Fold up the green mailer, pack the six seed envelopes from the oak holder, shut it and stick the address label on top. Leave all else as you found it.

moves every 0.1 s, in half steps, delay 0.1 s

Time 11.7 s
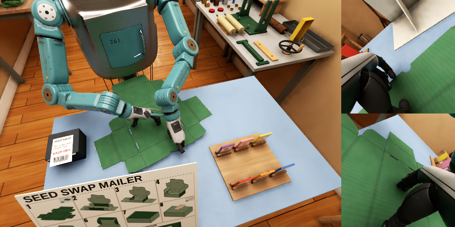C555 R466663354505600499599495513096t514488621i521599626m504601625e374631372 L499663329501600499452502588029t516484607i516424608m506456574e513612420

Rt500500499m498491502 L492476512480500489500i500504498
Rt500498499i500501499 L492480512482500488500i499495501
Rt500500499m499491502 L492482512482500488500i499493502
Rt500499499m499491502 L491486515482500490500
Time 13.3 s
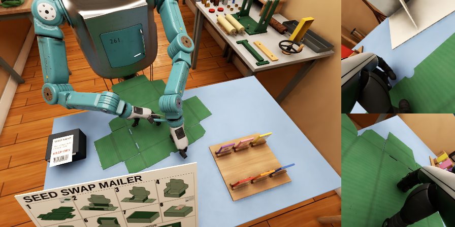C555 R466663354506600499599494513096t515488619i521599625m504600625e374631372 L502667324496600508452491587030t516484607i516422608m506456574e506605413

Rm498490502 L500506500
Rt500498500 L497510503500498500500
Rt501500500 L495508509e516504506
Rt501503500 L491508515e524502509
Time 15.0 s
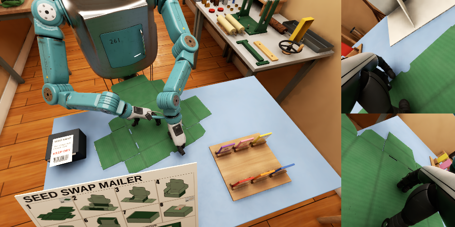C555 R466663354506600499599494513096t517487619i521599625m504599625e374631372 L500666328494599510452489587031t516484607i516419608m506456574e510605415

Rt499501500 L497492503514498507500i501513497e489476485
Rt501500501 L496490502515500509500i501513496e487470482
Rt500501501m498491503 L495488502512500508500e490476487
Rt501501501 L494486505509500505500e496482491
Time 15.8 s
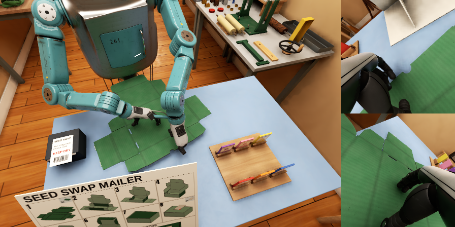C555 R466663354506600499599494513096t518487619i521599625m505598625e374631372 L500662329488597520453477585030t516484607i516421608m506456574e508598411

Rt501503501m497493503 Li502514496
Rt499500500 L493496508503498503500
Rt500502500 L494486511506498504500
Rt502499500m496494502 L497480517508498503500e523484503
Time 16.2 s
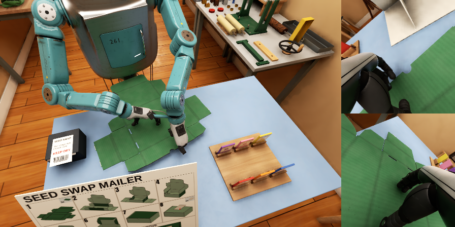C555 R466663354506600499599494514096t519487619i521599625m505598625e374631372 L499660329487597521452475584030t516484607i516421608m506456574e509597411

Rt501500500 L498480521i502514496e531484506
Rt500498500 L501478522500500500500i500503499
Rt500502500 L503476521495500498500i499491503
Rm498495502 L500480524491500495500i498489503
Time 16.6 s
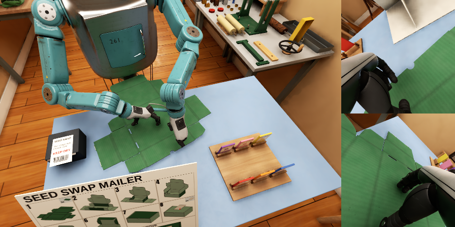C555 R466663354506600499599494513096t520486619i521599625m503598625e374631372 L499654334488597522452475584026t516484607i517430605m506456574e517595414

L498484525488500492500
Rt499500500 L499492518490500493500
Rt498500501m498496502
Rt499498500
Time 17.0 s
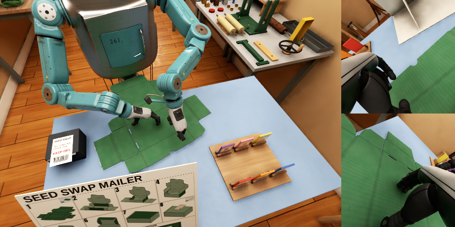C555 R466663354506600499599494513096t519488619i521599625m504598625e374631372 L499652338492599515451483586029t516484607i516423607m506456574e524596418

Rt500500501
Rt499500500
Rt499500500
Rt501500500 L500504496
Rt503500500m498497502
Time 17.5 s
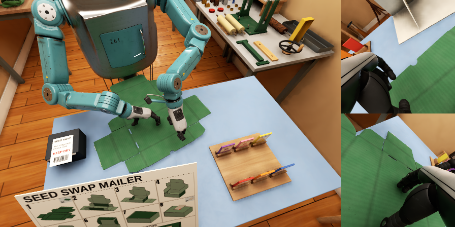C555 R466663354506600499599494513096t519487620i521599625m504599625e374631372 L499652338492599515451483585029t516484607i516423607m506456574e523596417

Rt501499500
Rt500501500 L503504497
hold
Rt499499500m498497503
R492532497t501501500 L504514479497500499500
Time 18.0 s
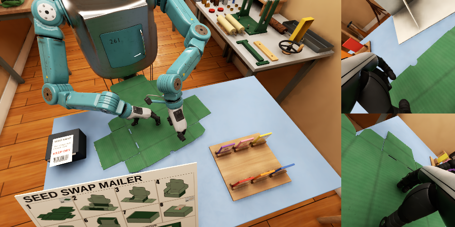C555 R466663354506600499599494513096t519487620i521599625m504599625e374631372 L499652338492598515451483585029t516484607i516423607m506456574e523596417

R492536497t501500500 L512534440492498497500
R492538497t502500500 L516554427491498495500
Rm498498502 L511562447493500494500
L506558473
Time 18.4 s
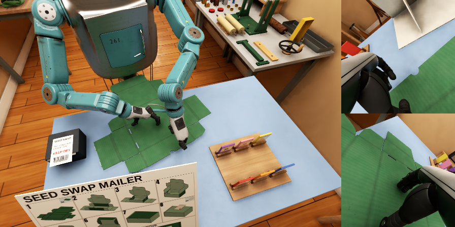C555 R466663354507600499599494513096t520487620i521599625m504599625e374631372 L501660327494599511450487586030t516484607i516423607m506456574e511598412

Rt499502500 L502546490
L498530501497500499500
Rt499498500 L495516509
Rt501500501m497498503 L493510514
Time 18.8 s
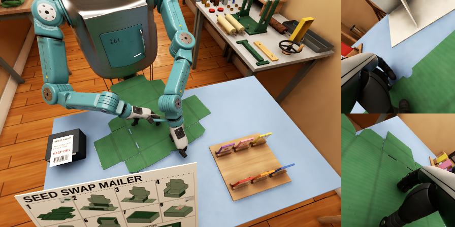C555 R466663354506600499599494513096t519487619i521599625m504599625e374631372 L501667326495599509450490586029t516484607i516423607m506456574e509601412

Rt500499500 L492508517
Rt500501500m497499503 L493508514i500499501
Li500500501
Rt501501500 L500506504505500502500
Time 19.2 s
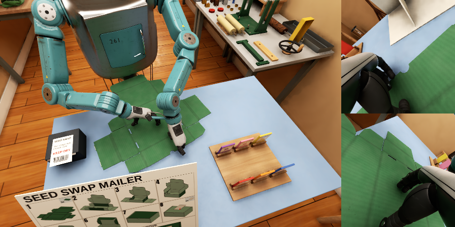C555 R466663354506600499599494513096t520486619i521599625m504599625e374631372 L499667328495600508450491586031t516484607i516419607m506456574e512602414

Rt500501500 L501500502509500505500i500503501
Rt500502500 L500494500515498509500i500505501
L500490500518498512500
Rt500499500m497500502 L500486500520500511500i500507500
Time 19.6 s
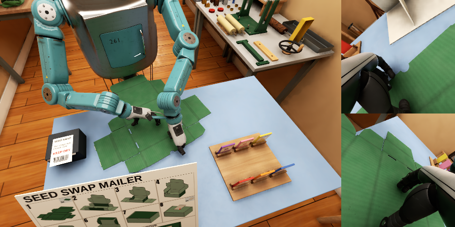C555 R466663354507600499599494513096t519487619i521599625m504599625e374631372 L499666329491599515450483585032t516484607i516418609m506456574e509600412

Rt499502501 L500484500518500510500i501507499
Rt500500501 L497482503514500507500i501508499
Rt499500501 L494480507509500505500i501508498e504478494
Rt499498500 L493476510i501509498
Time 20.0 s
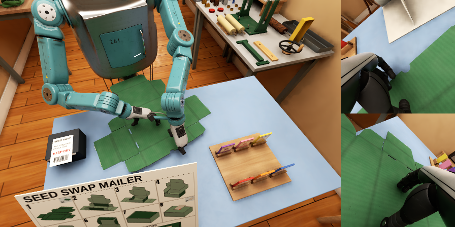C555 R466663354507600499599494513096t519487619i521599625m504599625e374631372 L499661330486596525452471583032t516484607i516418609m506456574e505595409

Rt499500500m497500503 L491476515497500499500i501510497
Rt500501500 L489482516495500498500i501511497
Rt499500500 Li501511497
Rt500501501m497501503 Li501511497
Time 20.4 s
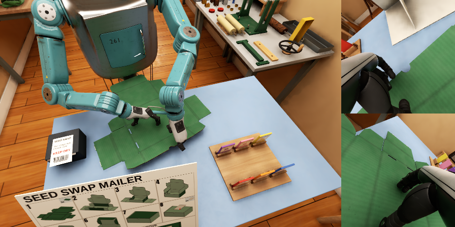C555 R466663354506600499599494513096t519486619i521599625m504599625e374631372 L498656331487597522451474584031t516484607i516420608m506456574e513594411

hold
Rt499503500 Li501511498
Rt498501499
Rt499503500
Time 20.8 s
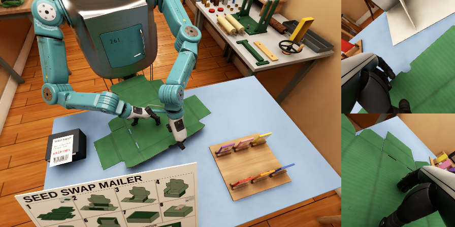C555 R466663354506600499599494513096t519487619i521599625m504599625e374631372 L498656331487597522451474583030t516484607i516421607m506456574e513594411

Rt499499500m497501502
Rt497502501 L492500510499500498500
Rt498499500m497502502 L488492518496500495500
Rt499502500 L485488526493500494500i501510499
